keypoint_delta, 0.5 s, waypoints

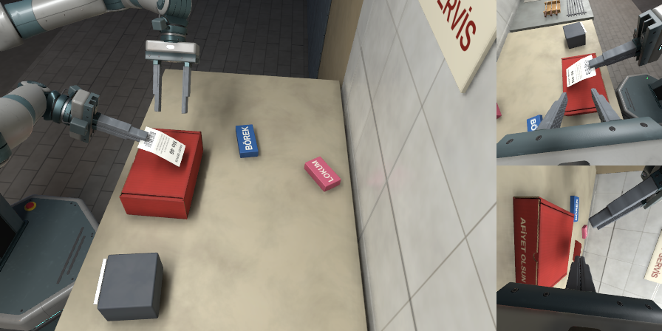R -258 647 659, 92 38 -8, 38 -93 -3, 0. L -196 631 752, -6 78 -62, -100 0 9, 60. Base. Camera 815, 1 75 66, 100 -1 0

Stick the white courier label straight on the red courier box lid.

R500505502500501501500501501 L500500499500500500500500500 B500500500
